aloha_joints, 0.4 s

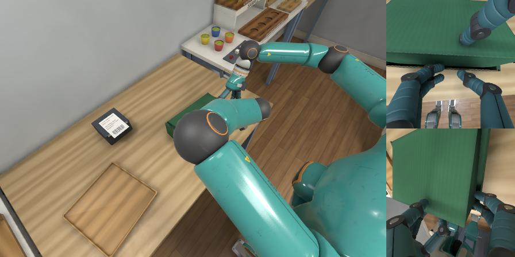R joints 90 54 -61 84 -72 76 -44, 539 -83 946, -8 48 -87, -1 -88 -48, 87, tips 0 -52 145, 12 53 146, -12 52 147. L joints 130 34 -108 109 -104 62 19, 489 -18 923, 47 0 -88, 1 -100 1, 24, tips 0 21 145, 12 -20 146, -12 -20 147. Torso joints 443. Base. Camera 240 356 1564, 42 -37 -83, -67 -74 -1
[2.276, 0.587, -1.885, 1.904, -1.819, 1.077, 0.339, 0.19, 0.000, 0.021, 0.145, 0.012, -0.020, 0.146, -0.012, -0.020, 0.147, 1.573, 0.950, -1.064, 1.475, -1.255, 1.330, -0.760, 0.69, 0.000, -0.052, 0.145, 0.012, 0.053, 0.146, -0.012, 0.052, 0.147, 0.443, 0.000, 0.000, 0.000]

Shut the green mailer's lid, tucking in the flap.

[2.302, 0.630, -1.874, 2.009, -1.823, 1.113, 0.421, 0.19, 0.000, 0.021, 0.145, 0.012, -0.020, 0.146, -0.012, -0.021, 0.147, 1.626, 0.937, -1.111, 1.481, -1.309, 1.387, -0.711, 0.73, 0.000, -0.051, 0.145, 0.012, 0.062, 0.145, -0.012, 0.051, 0.147, 0.442, 0.000, 0.000, 0.000]
